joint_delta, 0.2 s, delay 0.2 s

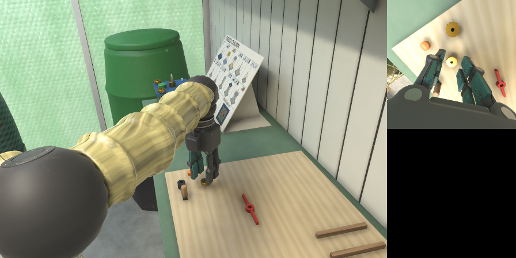R joints 117 54 64 114 -77 -80 20, 672 -250 51, 0 0 -100, 59 -81 0, 36. Torso joints 527. Base. Camera 445 -900 555, 26 84 -47, 94 -33 -6

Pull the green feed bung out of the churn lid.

R541445536485563467625500 B500500500
